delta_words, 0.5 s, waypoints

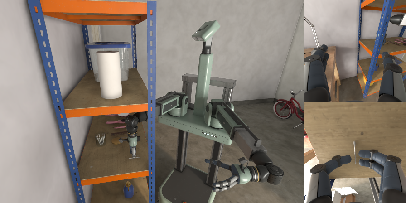R -119 706 827, 0 100 0, -20 0 98, 16, tips 0 -17 130, 12 15 131, -12 15 131. L 258 551 532, -99 7 10, 10 4 99, 126, tips 0 75 145, 12 -74 147, -12 -74 147. Camera 733, 0 38 92, 100 0 0

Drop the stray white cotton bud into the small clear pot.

R right 2 down 9 tipaway 0 open 1t500500500i500500500m500500500
